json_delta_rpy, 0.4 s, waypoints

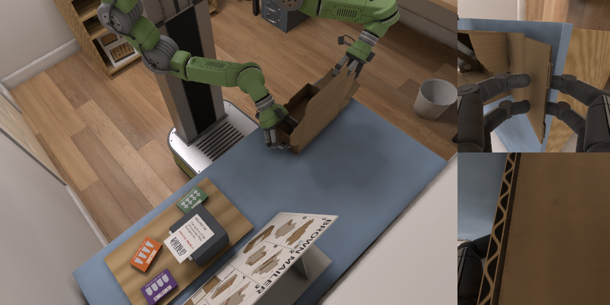R 556 -63 23, 74 -4 -67, 0 100 -7, 6, tips 18 -8 128, 18 13 126, -18 12 128, -18 -10 129. L 504 248 34, 3 -71 -70, -3 70 -71, 9, tips 18 14 131, 18 -11 131, -18 -11 131, -18 14 131. Base. Camera 903 -531 939, -44 29 -85, 67 74 -9

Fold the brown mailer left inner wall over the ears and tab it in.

{"right": {"position": {"x": 0.2, "y": -4.5, "z": -12.0}, "rotation": {"roll": -0.8, "pitch": -1.3, "yaw": 0.4}, "grip": 0.00, "thumb": {"thumb_x": 0.2, "thumb_y": 8.9, "thumb_z": -6.5}, "index": {"index_x": 0.0, "index_y": -12.3, "index_z": -6.6}, "middle": {"middle_x": 0.0, "middle_y": -17.5, "middle_z": -11.7}, "ring": {"ring_x": 0.0, "ring_y": 18.6, "ring_z": -13.2}}, "left": {"position": {"x": 1.3, "y": 1.5, "z": 2.0}, "rotation": {"roll": -0.2, "pitch": 0.1, "yaw": -0.1}, "grip": 0.02, "thumb": {"thumb_x": 0.0, "thumb_y": -2.0, "thumb_z": -0.3}, "index": {"index_x": 0.0, "index_y": 6.8, "index_z": -1.0}, "middle": {"middle_x": 0.0, "middle_y": 6.8, "middle_z": -1.0}, "ring": {"ring_x": 0.0, "ring_y": -1.0, "ring_z": -1.1}}, "base": {"forward": 0.0, "left": 0.1, "turn_left": 0.1}}
